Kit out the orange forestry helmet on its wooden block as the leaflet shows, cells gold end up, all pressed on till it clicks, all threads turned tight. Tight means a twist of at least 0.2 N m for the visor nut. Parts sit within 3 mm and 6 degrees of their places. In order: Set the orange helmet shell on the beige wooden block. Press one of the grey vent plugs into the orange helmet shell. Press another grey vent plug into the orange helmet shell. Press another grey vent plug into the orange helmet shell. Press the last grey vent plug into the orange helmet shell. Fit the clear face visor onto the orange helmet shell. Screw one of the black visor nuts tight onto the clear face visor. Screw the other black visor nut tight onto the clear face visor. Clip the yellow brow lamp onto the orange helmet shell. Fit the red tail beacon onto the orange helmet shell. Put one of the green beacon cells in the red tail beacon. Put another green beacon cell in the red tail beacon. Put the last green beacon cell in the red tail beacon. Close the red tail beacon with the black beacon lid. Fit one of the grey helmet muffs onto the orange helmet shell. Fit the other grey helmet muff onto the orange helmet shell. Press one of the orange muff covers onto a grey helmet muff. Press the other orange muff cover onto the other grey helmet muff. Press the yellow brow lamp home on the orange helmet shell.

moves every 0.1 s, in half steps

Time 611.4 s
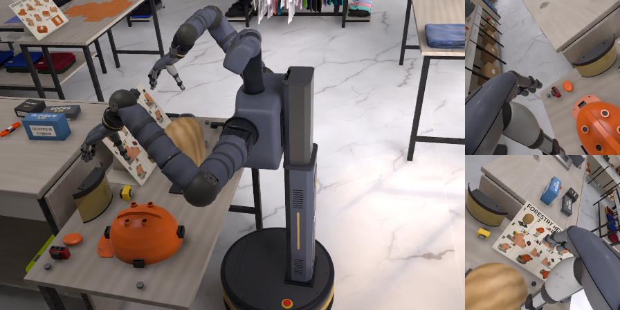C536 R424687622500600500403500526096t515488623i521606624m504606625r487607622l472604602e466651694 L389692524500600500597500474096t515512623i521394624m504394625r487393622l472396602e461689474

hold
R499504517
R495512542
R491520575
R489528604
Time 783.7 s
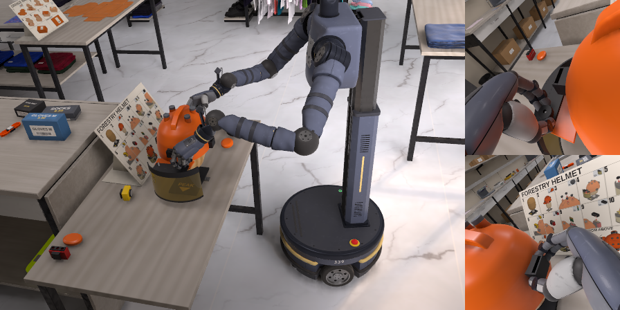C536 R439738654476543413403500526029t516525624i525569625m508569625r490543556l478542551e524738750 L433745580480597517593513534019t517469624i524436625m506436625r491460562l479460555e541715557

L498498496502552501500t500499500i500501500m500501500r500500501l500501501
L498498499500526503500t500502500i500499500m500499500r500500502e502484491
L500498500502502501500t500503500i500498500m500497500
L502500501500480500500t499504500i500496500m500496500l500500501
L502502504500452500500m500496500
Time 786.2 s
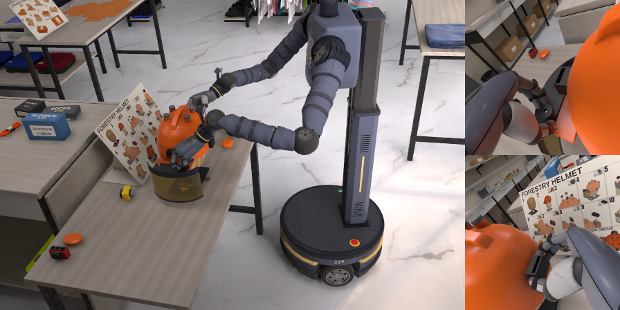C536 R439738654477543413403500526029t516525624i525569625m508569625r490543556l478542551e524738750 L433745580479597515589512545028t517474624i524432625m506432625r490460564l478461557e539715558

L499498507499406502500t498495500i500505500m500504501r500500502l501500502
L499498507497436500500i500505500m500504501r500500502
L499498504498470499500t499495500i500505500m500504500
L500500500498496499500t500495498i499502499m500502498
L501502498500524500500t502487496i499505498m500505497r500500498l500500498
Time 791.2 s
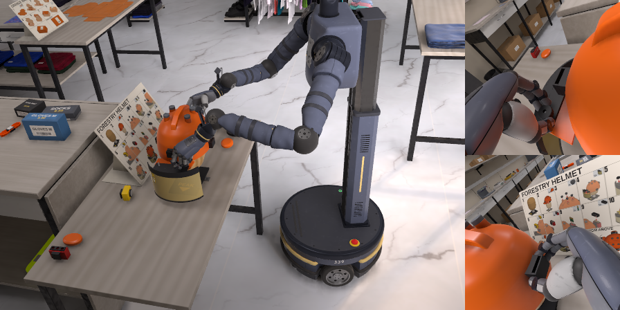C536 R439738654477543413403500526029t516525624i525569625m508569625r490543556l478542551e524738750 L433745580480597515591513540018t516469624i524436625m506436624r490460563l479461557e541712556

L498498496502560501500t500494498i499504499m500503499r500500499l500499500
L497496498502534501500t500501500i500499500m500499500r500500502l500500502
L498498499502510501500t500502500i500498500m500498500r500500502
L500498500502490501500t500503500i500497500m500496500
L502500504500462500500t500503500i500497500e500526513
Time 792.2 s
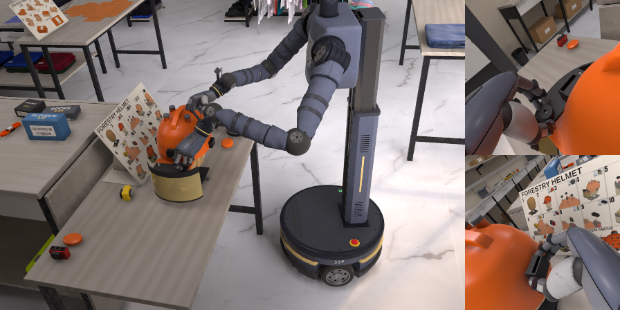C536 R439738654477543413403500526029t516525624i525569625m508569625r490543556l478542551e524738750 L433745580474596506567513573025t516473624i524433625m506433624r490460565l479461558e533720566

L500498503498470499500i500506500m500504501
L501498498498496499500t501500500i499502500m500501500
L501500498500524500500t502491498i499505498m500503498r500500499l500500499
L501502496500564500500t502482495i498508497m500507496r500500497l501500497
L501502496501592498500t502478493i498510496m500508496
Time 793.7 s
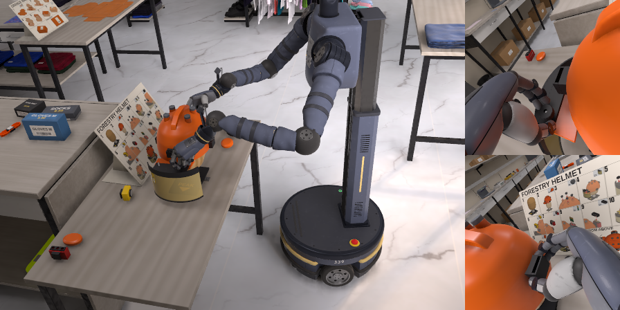C536 R439738654477543413403500526029t516525624i525569625m508569625r490543556l478542551e524738750 L433745580478596514587513547027t516474624i524432626m506433625r490460563l479461557e540715558

L499498507498400499500t499497500i500504500m500502501r500500503l500500503
L498496506499424502500t499495500i500506500m500503501
L499498504497460500500m500504500
L502498501498492499500t500499500i500502500m500501500
L501500498500514500500t501492497i499504498m500503498r500500499l500500499
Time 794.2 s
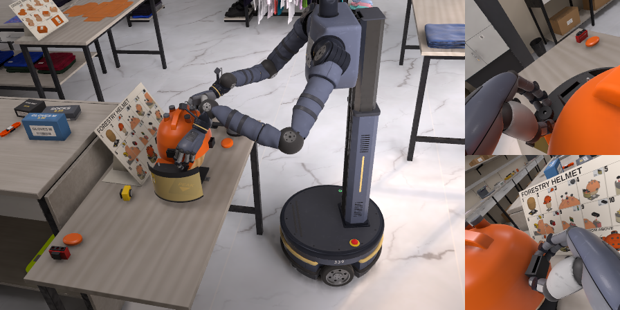C536 R439738654477542413403500526029t516525624i525569625m508569625r490543556l478542551e524738750 L432744580474596500550514585021t515471625i524436626m506435626r490460566l479461560e530721569

L501502496500550500500t502484495i499508497m500507497r500500497l501500497
L501502496501586498500t502478493i498511496m500510496e561460431
L501500493501598498500t501480493r500500497l501499497
L499498494502592501500i498511496r500500497l501499497
L498498496500576503500t500488497i499507498m500506498r500500499l500500499
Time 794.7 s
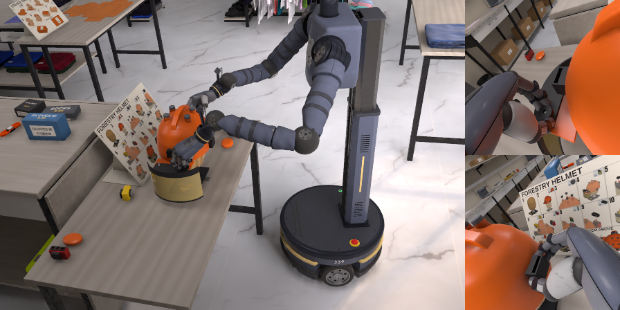C536 R439738654477543413403500526029t516525624i525569625m508569625r490543556l478542551e524738750 L433745580481597517594513533018t516469624i524437625m506436625r490460562l479460556e541712555

L498496496500548503500t500498500i500501500m500501500r500500501l500501501
L500496497502522501500t500501500i500499500m500499500r500500502
L500498500502500501500t500502500i500497500m500497500
L502500501500476500500t500503500i500497500m500496500l500500501
L502500504500448500500t500503500i500496500m500496500
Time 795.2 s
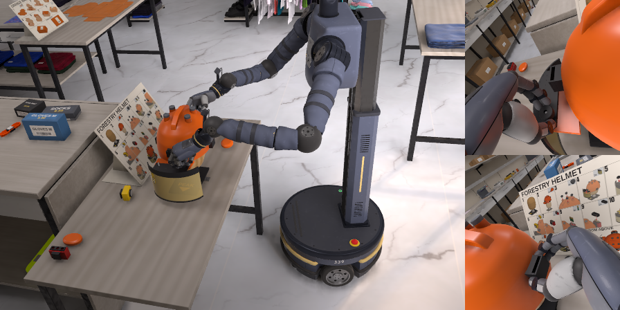C536 R439738654477543413403500526029t516525624i525569625m508569625r490543556l478542551e524738750 L433744579483597520597513519024t516473624i524434626m506433625r490460563l479461557e542710554

L502500507500428500500t499500500i500499500m500501500r500500501
L501500506498414499500m500501500r500500502l500500501
L499500504498400499500t499499500i500502500r500500502l500500502
L499498507499416502500t499495500i500506500m500505500r500500502
L499498507497450500500
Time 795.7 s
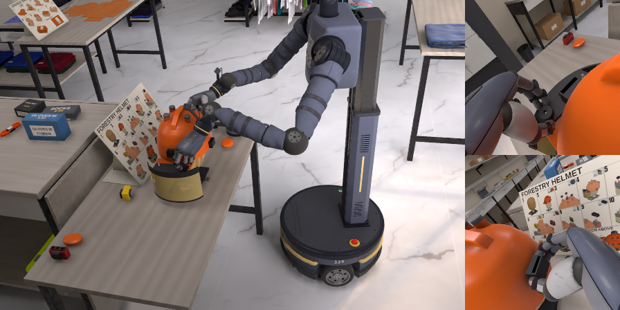C536 R439738654477542413403500526029t516525624i525569625m508569625r490543556l478542551e524738750 L432744580473596503557513581024t515472624i524434626m506434625r490460566l478461559e532721567

Rt505544479m498477489 L502500501498482499500t500498500i499505500m500505500
L501500498498506499500t501495499i499503499m500502499
L500500497500540500500t502486496i498506498m500505497r500500497l501499498e530480462
L501502496501578498500t503481494i499508497m499507496
L502500494500594500500t502480493i499510496m499508496r500500497l501499497
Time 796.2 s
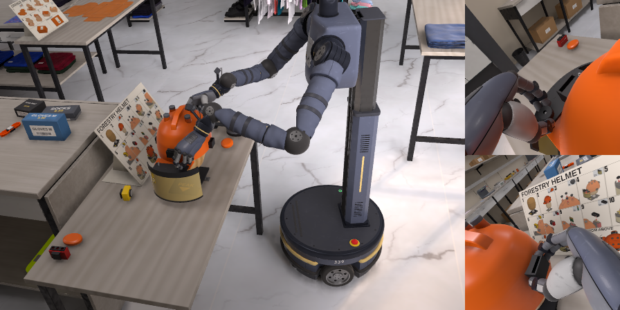C536 R439738654477542413403500526029t516524624i525569625m509569625r490543556l478542551e524737750 L432745580475597505567513573019t516470624i523437626m506437625r490460565l479461558e536717562

L501500496502592501500t501480493r500500497
L498498496502582501500t500485495i498509497m500506498l500500498
L498496496502558501500t500495499i499503500m500502500r500500501l500500501
L498496499500532503500t500501500i500499500m500499500
L500498500500516503500t500502500i500498500m500498500
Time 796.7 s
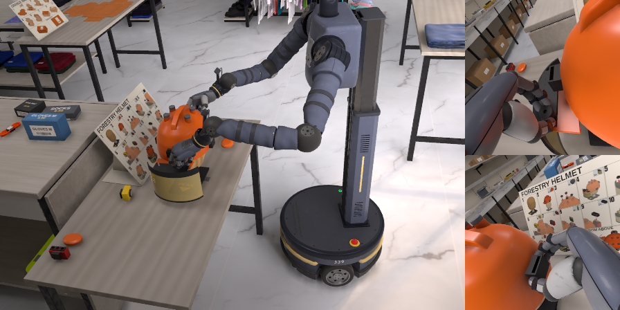C536 R439738654477543413403500526029t516524624i525569625m509569625r490543556l478542551e524737750 L432745580484597520598513512020t517470624i524435626m505436625r490460563l479460557e542709554

L500498500502506501500t500503500i500497500m500497500
Lt500504500i500496500m500496500
Li500496500
L500500500t499503500m501498500r500500501l500500501
L500500500500498500500t498502500m501498500r500500502l500500502
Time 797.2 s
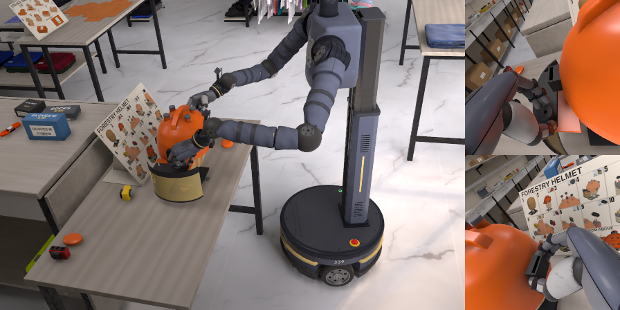C536 R439738654477543413403500526029t516524624i525569625m509569625r490543556l478542551e524737750 L432744579484596522599514509029t517475624i524430626m506432625r490460564l479460557e542709553

L500500500500492500500
L500500503500484500500
L502502504498458499500m500500501r500500501l500501501e499526514
L503502505500432497500i500501500
L502502507500416500500t500499500i500502500
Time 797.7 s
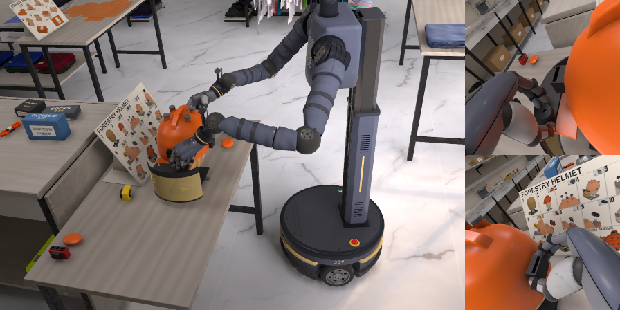C536 R439738654477543413403500526029t516524624i525569625m509569625r490543556l478542551e524738750 L433745580480597516591513539031t515476624i524430626m506430625r490460566l479461559e541714556

L499500504499402502500t500492499i499505499m500503499r500500499l500500499
L499498504499406502500t500496500i500506500m500506500r499500500l501500500
L501498506498438499500t500497500i500505500
L500498503498474499500t500503500i500499500m500505500r500500501l500500501
L500500500498500499500t500498499i500501499m500501499
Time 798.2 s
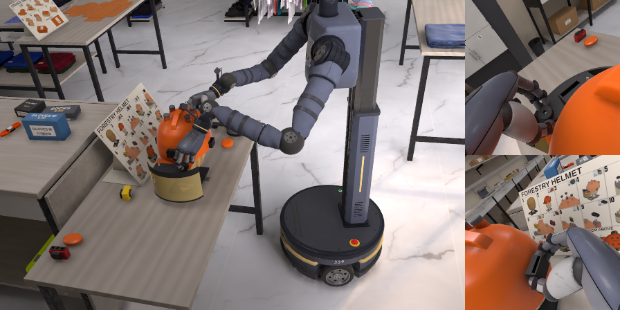C536 R439738654477542413403500526029t516524624i525569625m509569625r490543556l478542551e524737750 L432744580473596501551513585023t515473624i524435626m506435626r490460566l479461560e530722569

L501500498500528500500t501490498i499505499m500505498r500499498l500500498
L501502496500568500500t501485496i499508498m500507497r500500497
L501500496500594500500t501485496i499509498m500508497r500500497l501500497
L501500496500594500500t500484495i499509497r500500497l501499497
L498500496502588501500l501500498
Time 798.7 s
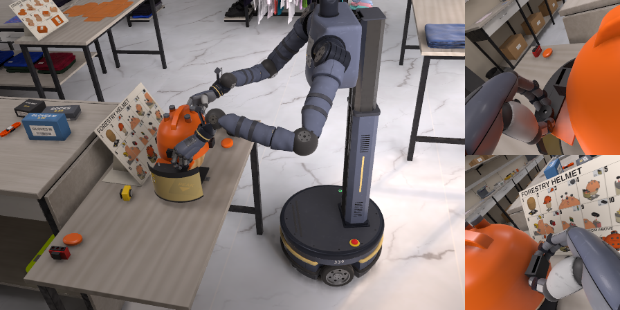C536 R439738654477543413403500526029t516524624i525569625m509569625r490543556l478542551e524737750 L433745580479597515590513542019t516470623i524436625m507437625r490460563l479461557e541715558

L498498496503566502500t500493498i499504499m500503499r500500499l501500500
L500498497503538502500t500501500i500499500m500499500r500500502l500500502
L500498500502512501500t500502500i500498500m500498500l500500502
L500498500500492500500t500503500i500497500m500497500
L502500504500466500500t500503500i500497500m500497500
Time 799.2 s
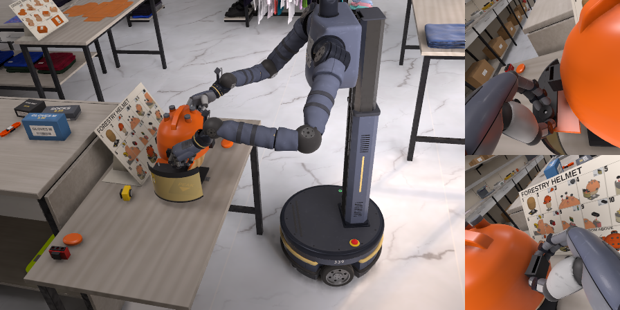C536 R439738654477543413403500526029t516524624i525569625m509569625r490543556l478542551e524737750 L432745579484596521598513514024t516472624i524434625m507434625r490460564l479461558e542711555

L502502504500438500500
L501500506498420499500t499499500i500501500m500499500r500500501l500500501
L501500506498406499500i499501500
L499498507498402499500t499498501i499504500m500504500r500500502l500500502
L499498507499428502500t499497501i500505500e446524554
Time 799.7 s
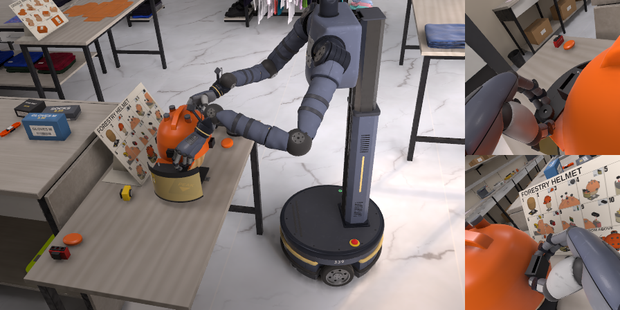C536 R439738654477543413403500526029t516524624i525569625m509569625r490543556l478542551e524738750 L433745580474596505563513577025t516473624i524433625m507433625r490460565l479461559e534721566

L500498503497464500500m500504500
L503500500498494499500t500495500i500504500m500499500
L501500498500516500500t501493498i499503499m500503499r500500499l500500499
L501502496500556500500t501485495i498507498m499508497r500500497l500500497
L499502494500590500500t502479492i498510496m499511495l501500497
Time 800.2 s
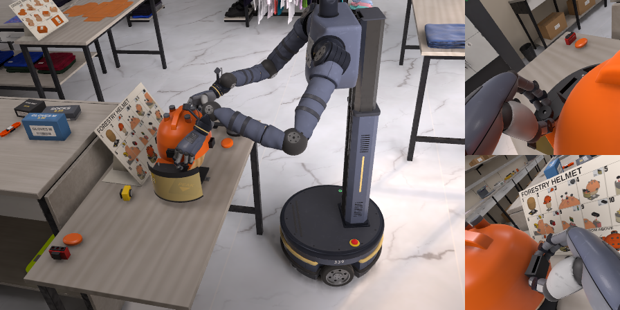C536 R439738654477542413403500526029t516524624i525569625m509569625r490543556l478542551e524738750 L432745580473596503559514579020t516470624i524436626m507435625r490460566l479461559e534720565

L501500493500596500500t501480493m499510496r500500497
Rt506544478 L499500494500590500500i499511496r500500497l501499498
L498498496502574501500t500489497i499507498m500505498r500500499l500500499
L498496496502546504500t500499500i500501500m500501500r500500501l500500501
L500496497500520503500t500502500i499499500m500498500
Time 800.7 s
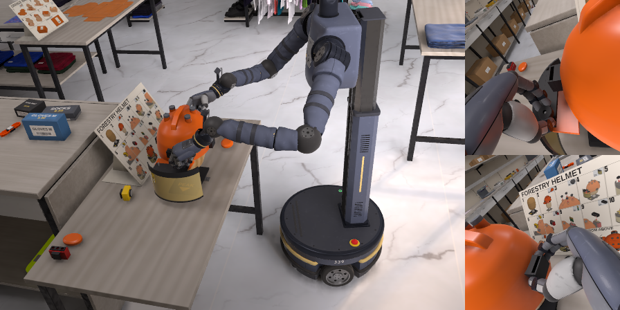C536 R439738654477543413403500526029t516524624i525569625m509569625r490543556l478542551e524738750 L432745580484596521598514513019t517470624i524436625m505436625r490460562l479461556e542711554

L501498498500498500500t499502500i500497500m500497500l500500501
L502500501501474498500t499503500i500496500m500496500
L502502504500446500500
L502500507500426500500t499500500i500499500m500501500r500500501
L501498506500412500500i500501500m501501500r500500502l500500501
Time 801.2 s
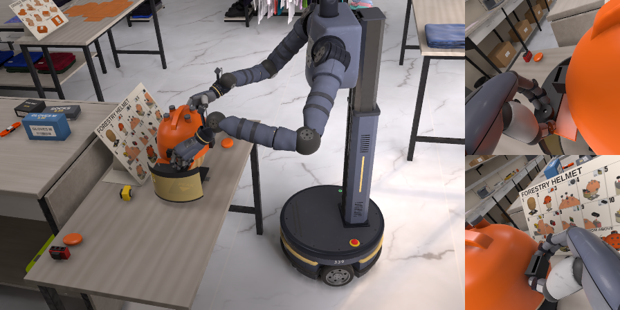C536 R439738654476543413403500526029t517524624i525569625m509569625r490543556l478542551e524738750 L433745580478596515589513545027t516474624i524432625m505433625r490460563l479461557e541715557

L498498506498400499500t499498500m501500501r500500503l500500503e436542567
L498498506497418500500t499495500i500505500m501504501
L499498504497452500500
L502500501498486499500t499500500i500505500m500505500
L502500501500508500500t501494498i500502499m500503498l500500499
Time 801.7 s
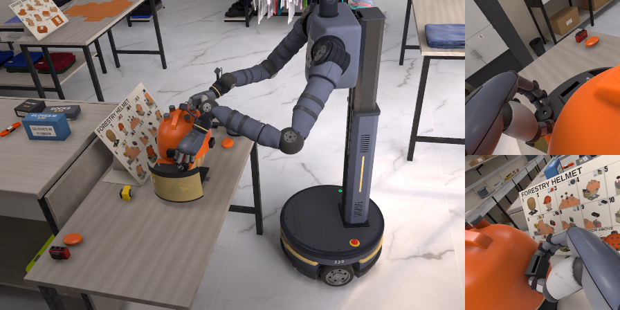C536 R439738654477542413403500526029t517524624i525569625m509569625r490543556l478542551e524738750 L432744580473596500551514585022t514472625i524436626m507435626r490460566l478461560e530722569

L500502497500544500500t502486496i499505498m499506497r500500497l500500497
L501502496501582498500t503478493i498508497m499509496l501500497
L502500494500596500500t502479493i498509497m499510496r500500497e559450432
L499498494502590501500t500480493i498510497r500500497l501499498
L498498496502580501500t499485496i499508498m500507498r500500498l500500498
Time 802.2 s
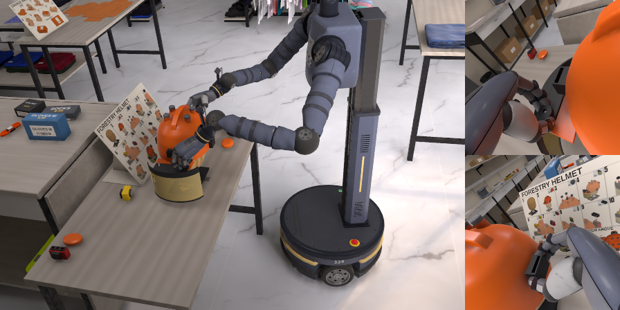C536 R439738654476543413403500526029t517524624i525569625m509569625r490543556l478542551e524737750 L433745580479597515589513543018t518469624i523436625m506437625r490460563l479461557e541713556

L498496496500556503500t499495499i500503499m500502499r500500501l500501500
L498496499500530503500t500501500i500499500m500499500l500501501
L500498500502506501500t500502500i500498500m500498500
L500498500502484501500t500503500i500497500m500496500
L502500504500456500500t500503500i500496500m500496500
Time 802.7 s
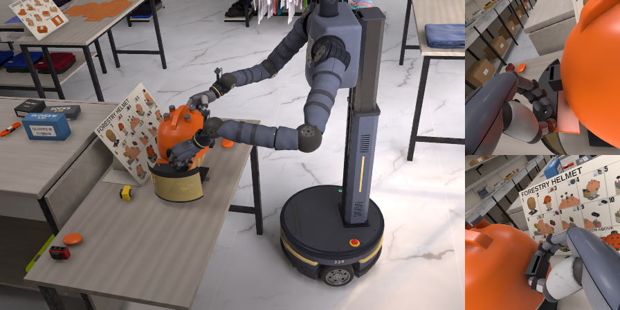C536 R439738654477543413403500526029t517524624i525569625m509569625r490543556l478542551e524737750 L432745579483596521598514516023t517472624i524433625m505434625r491460563l479461557e542710554

L503502505498432499500i500497500
L501500506498418499500t499500500i500501500m501500500r500500501l500500501
L498498506500404500500r500500502l500500502
L498498506500406500500t498495500i500504500m501504500r500500502l500500503
L501498506497438500500i500504500m500504500
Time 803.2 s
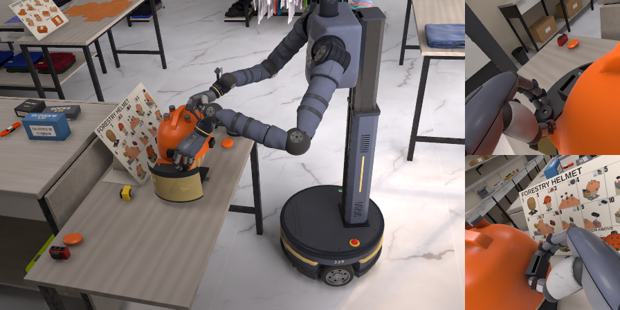C536 R439738654476543413403500526029t517524624i525569625m509569625r490543556l478542551e524737750 L433745580474596507566513574026t517473624i524433625m506433625r491460565l479461558e533720566

L500498503497474500500t499498500i500504500m500505500
L500498500498500499500t500501500i500505500m500499500
L501500498500526500500t500493498i500502499m500503499l500500499e520486472
L501502496500566500500t501484495i499505498m500506497r500499498l500500498
L501502496501594498500t502477492i498508497m499510496r500500497l501500497
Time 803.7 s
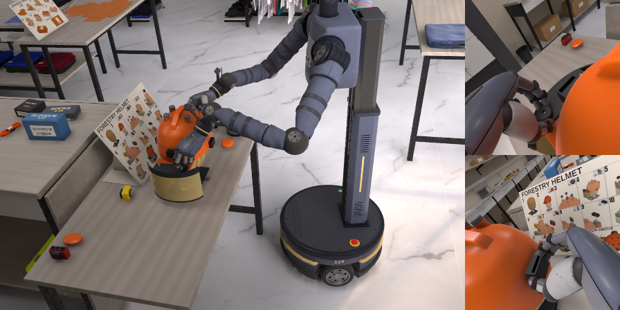C536 R439738654477542412403500526029t517524624i525568625m509569625r490543556l478542551e524738750 L432745580475596507570514571020t516470624i524436625m506435625r491460565l478461559e535718563

L501498493500594500500t501479493i498509497
L501498493502586501500t499481494r500500498
L499498494500566503500t497491498i500504499m500504499
L499496494500540503500t496502500i501499500m501499500r500500501l499500501
L500498497502514501500t497503500i500497500m501498500
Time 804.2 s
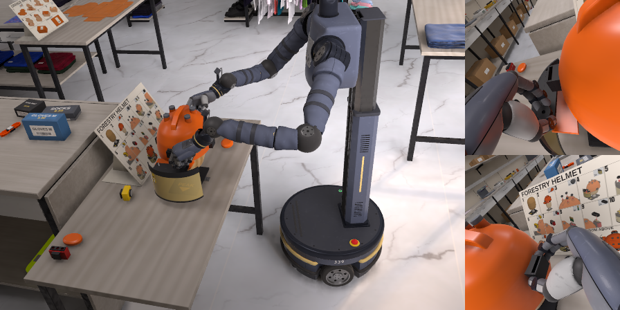C536 R439738654477543413403500526029t517524624i525569625m509569625r490543556l478542551e524738750 L433745580484596521598513512018t520469624i524436625m506435625r491460562l479461557e542710554

L500498497502494501500t497504500i500496500m501497500
L502500501500468500500t498504500i500496500m500496500e501518508
L502500504498438499500m500497500e493540525
L502500507498420499500t499500500i500501500m500501500r500500501
L501498506500406500500t498499500m500502500l501500501
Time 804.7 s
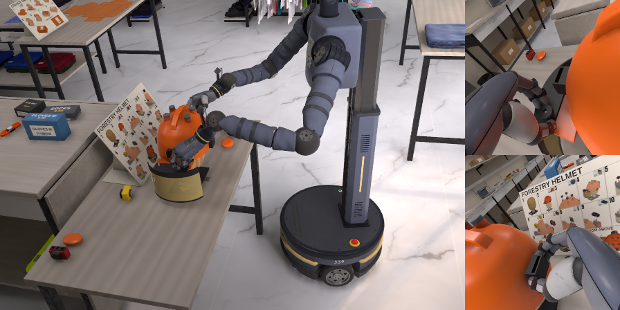C536 R439738654476543413403500526029t517524624i525569625m509569625r490543556l478542551e524738750 L433745580478597514587513548027t517474624i524432625m506431625r491460564l478461558e540716558

L499498507500400500500t498497500m500503500r499500502l501500502
L499498507497428500500t498496500i500503500m500504500
L498498506497462500500
L500500503498484499500t499501500i500503500m500499500
Li500504500m500498500
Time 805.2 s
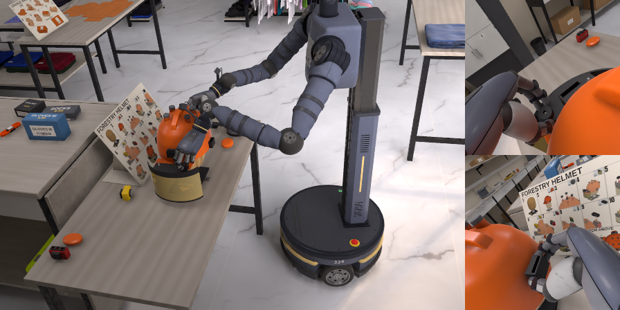C536 R439738654477543413403500526029t517524624i525569625m509569625r490543556l478542551e524738750 L432744580473596500549514586022t515472624i524435625m506435625r490460566l479461560e530723570

Lt501496499i499500500m500502499
Lt501489498i499503499m500506499r500499498l500499498
Lr500500497l501500497
Li499505499l501500497
L501502498t501489497i499506499m500506498r500500497l501500497
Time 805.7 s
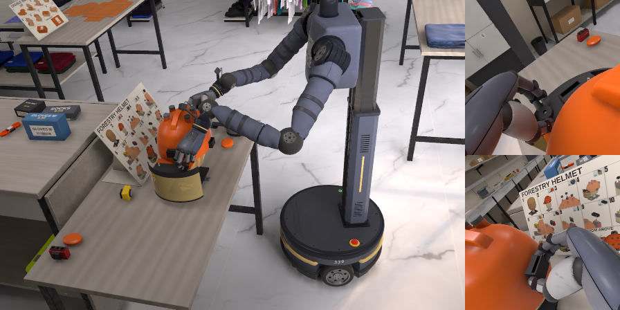C536 R439738654477543413403500526029t517524624i525569625m509569625r490543556l478542551e524738750 L432745580474596500549514586020t515470624i523435625m506435625r490460563l479461557e529723571

Lt501487496i499507498m499507497r500500497
Ll500500498
Lt501484495i499508497m499508497r500499497l500500498
Lt501483495m500508497l500499498
Lt502481493i499509497m500509496r500499497l500499498
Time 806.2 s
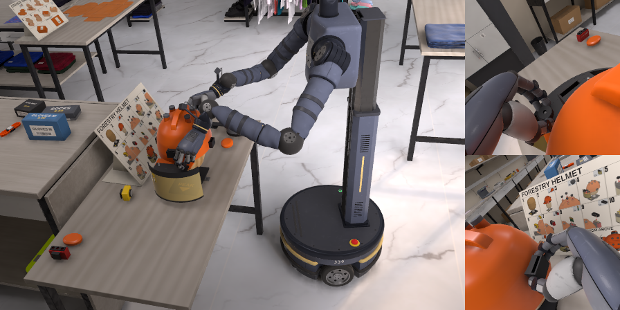C536 R439738654477542413403500526029t517524624i525569625m509569625r490543556l478542551e524738750 L433745580474596500549514586018t515469624i524436625m506436625r490459559l479460553e530723570

L501502498500504500500l500499498
L501502498500512500500r500499498
L500502497500538500500t501481494l500499499
L499502494500574500500
L501502493503594500500r500499499e560452428
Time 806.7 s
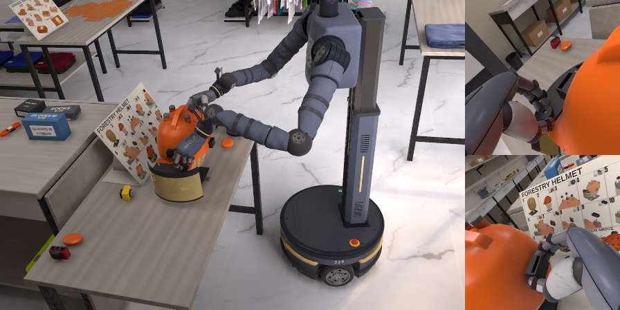C536 R439738654477542413403500526029t517524624i525569625m509569625r490543556l478542551e524738750 L433745580476597510578513561018t516469624i524436625m506437624r490458556l478459551e536720564

L499500494503594500500
L499500494502584501500t499485495i498508498m500507498
L498500496502560504500t499495498i499503499m500503499
L498500499502532504500t500501500i500499500m500499500r500501500
L500500500502508501500t500502500i501498500m500498500
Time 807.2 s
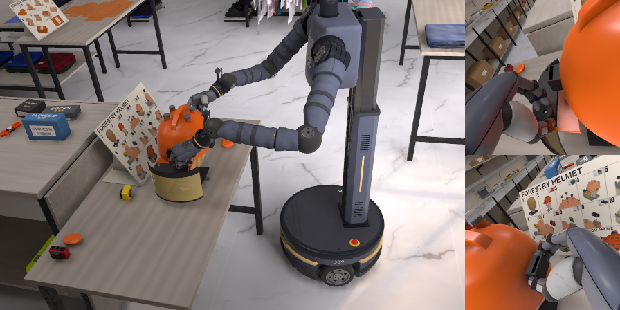C536 R439738654477543413403500526029t517524624i525569625m509569625r490543556l478542551e524738750 L433745580484596522598514512020t517470624i524435625m506436624r490458556l478459551e542711554

L500500500500488500500t500503500i500497500m500497500
L502502504498460499500t499503500i500497500m500497500
L501500506500434497500
L501500506500418500500t500499500i500502500m500501500
L499498507499404502500t500499500r500500501l500500501
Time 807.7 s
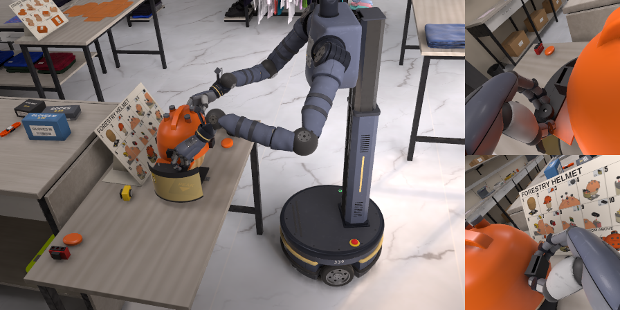C536 R439738654476543413403500526029t517524624i525569625m509569625r490543556l478542551e524738750 L433745580476596511579512559025t516473624i524432625m506433625r490459556l478459551e540716559

Rt505544479i496476492m496477489 L499496507497406500500t499496501i500504501m501503501r500501510l501502508
L498496506498436499500i500504501m501503501
L499498504498470499500t499501500i500505500m500504500
L502500501498496499500t500495498i499503499m500502499
L501500498500524500500t502486495i499506497m499506497r500500498l500500498
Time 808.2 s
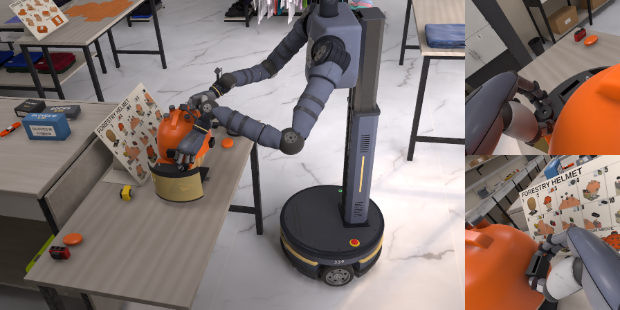C536 R439738654476542413403500526029t516524624i525569626m506569625r490543556l478542551e524738750 L433745580474597501551513585022t515472624i524436626m506435626r490460566l479461559e530722569

L501502496500564500500t502478493i498509497m499509496r500500497e549472442
L499500494500592500500t502479493i498510497l501500497
L501500493502596501500r500500497l501499498
L499500494503588502500t499482494l500500498
L498498496502568501500t497492498i500504499m500504499r500500499l500500499
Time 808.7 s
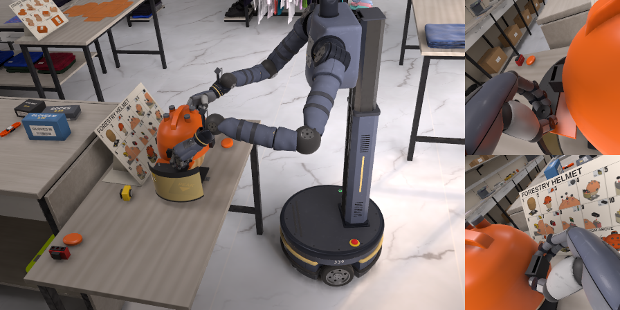C536 R439738654476542413403500526029t516524624i525569626m506569625r490543556l478542551e524738750 L432745580483596520597512523016t523468624i523437625m505437624r490460561l479460555e542713555

L499496494500542503500t496501500i500499500m500499500r500500502l500501501
L501498496500516503500t495503500i500497500m500498500r500500502
L502498497500494500500t494504500i500495500m500496500
L503500500498468499500t494504500i500495500m500496500
L503502502498442499500t495503500
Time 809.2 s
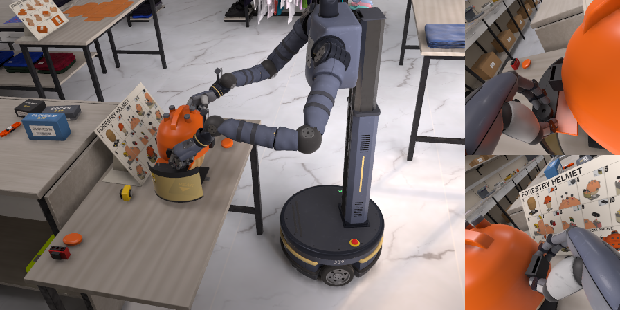C536 R439738654476542413403500526029t516524624i525569626m506569625r490543556l478542551e524738750 L433745580482597519595513527026t520473624i524432625m505432624r491460563l479461556e542711554

L502502504498424499500t496499500i500501500m500501500
R502500501500500500500 L501500506498408499500
L499498507498400499500t497498500m501501501r500500503l500500503
R499502502 L497496508497426500500t497497500i500499500m501503501
L498496506497462500500t498497500
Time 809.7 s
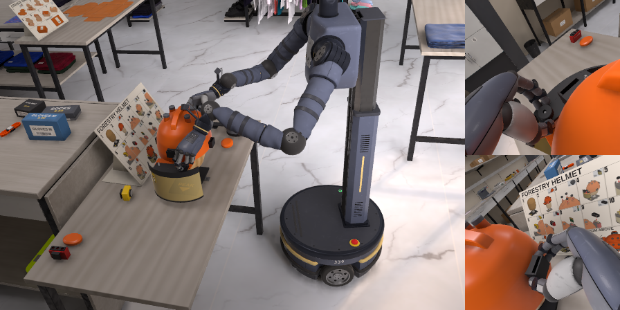C536 R439738654476542413403500526029t516524624i525569626m506569625r490543556l478542551e524738750 L432745580474596502553513584023t515472624i524433625m506435625r491460566l479461559e532722568

L502500501500490500500t500501500m501505500
L501500498500514500500t501497499i500502500m500501499e510490485
L501502496500552500500t501490498i499505499m500504498r499500498l500500498
L500502497501586498500r500500497l501500497
L501500496500596500500t499489497i500504499m500504498
